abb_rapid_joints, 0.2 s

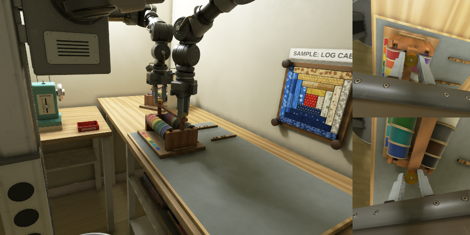R joints 103 14 -122 124 -59 -5 -101, 402 -130 973, 0 0 -100, 90 43 0, 27. L joints 97 11 -112 116 -68 -3 100, 418 89 974, 0 0 -100, 100 -6 0, 26. Torso joints 827. Base. Camera -30 -771 1206, 51 81 -31, 85 -52 4
T_ROB_R: MoveAbsJ [103.2,13.9,-122.3,123.8,-58.7,-4.7,-100.6], vmax, fine, tool0;
T_ROB_R: g_MoveTo 26.6;
T_ROB_L: MoveAbsJ [97.1,11.2,-112.1,116.5,-68.1,-2.7,99.7], vmax, fine, tool0;
T_ROB_L: g_MoveTo 26.5;
Set_torso [826.8];
Set_base [0.0,0.0,0.0];

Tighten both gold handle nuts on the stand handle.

T_ROB_R: MoveAbsJ [102.9,14.3,-121.1,123.9,-60.0,-4.5,-71.0], vmax, fine, tool0;
T_ROB_R: g_MoveTo 17.0;
T_ROB_L: MoveAbsJ [98.7,10.5,-113.9,116.7,-66.2,-1.9,70.8], vmax, fine, tool0;
T_ROB_L: g_MoveTo 17.1;
Set_torso [824.6];
